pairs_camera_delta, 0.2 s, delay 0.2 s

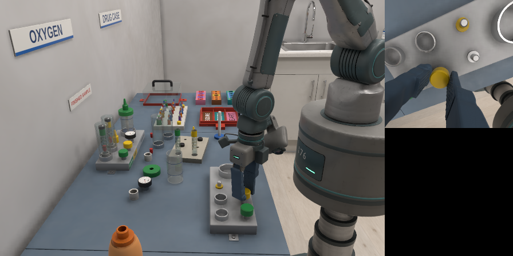R 149 165 843, 2 92 40, 67 -31 67, 30. Base. Camera 549, -2 -92 -40

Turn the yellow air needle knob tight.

position x=+5 y=+5 z=-10 rotation rx=+1.2 ry=+45.4 rz=+19.7 grip=-3 | base forward=+0 left=+0 turn_left=+0.0
